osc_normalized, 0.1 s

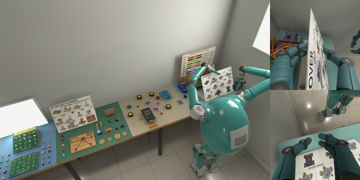R 263 -406 991, -20 16 -97, 16 98 12, 18, tips 0 -18 146, 12 17 146, -12 17 147. L 510 -330 1075, -9 -79 -60, -99 1 14, 44, tips 0 31 146, 12 -31 147, -12 -30 147. Base. Camera -729 996 2305, 73 -20 -66, -33 -94 -8

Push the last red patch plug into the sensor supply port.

[0.000, 0.000, 0.000, 0.000, 0.000, 0.000, 0.72, 0.000, 0.000, 0.000, 0.000, 0.000, 0.000, 0.000, 0.000, 0.000, 0.033, 0.004, 0.097, 0.000, 0.000, 0.000, 0.31, 0.000, 0.000, 0.000, 0.000, 0.000, 0.000, 0.000, 0.000, 0.000, 0.000, 0.000, 0.000]
